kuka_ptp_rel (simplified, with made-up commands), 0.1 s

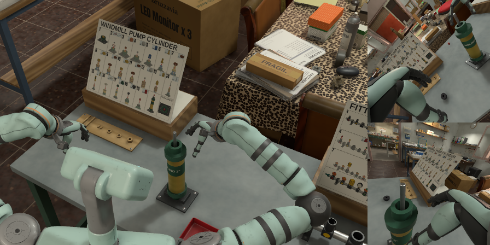R joints 70 84 -29 119 121 -73 72, 481 -172 267, -13 52 -84, 97 25 0, 81, tips 13 -8 104, 20 87 105, 6 87 105. L joints 111 86 -50 131 134 -101 86, 389 162 321, 0 0 -100, -92 39 0, 63, tips 12 -1 104, 20 -77 105, 6 -77 105. Torso joints 180. Base. Camera -414 -245 1214, 72 8 -69, 10 -100 -1

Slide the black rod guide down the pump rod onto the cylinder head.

R: PTP_REL {A1 1.49, A2 0.56, A3 0.28, A4 -0.08, A5 1.21, A6 -0.88, A7 0.59}
L: PTP_REL {A1 1.33, A2 0.44, A3 -0.22, A4 0.07, A5 0.74, A6 -0.24, A7 0.14}
L: GRIP(63.4)
SET_torso({t1 -6.3})
